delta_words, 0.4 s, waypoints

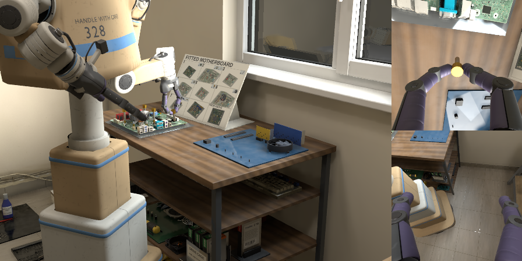R -170 281 1076, 48 65 59, 71 12 -70, 126, tips 0 -74 146, 0 74 147. L -97 539 1980, 9 98 20, 67 -21 71, 12, tips 0 15 145, 0 -13 146. Base. Camera 651, 0 30 95, 100 1 0

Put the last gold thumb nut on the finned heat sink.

R right 0 L left 108 up 1 away 63 tipnear 4 ccw 25 close 12t500486494i500520490 B500500500
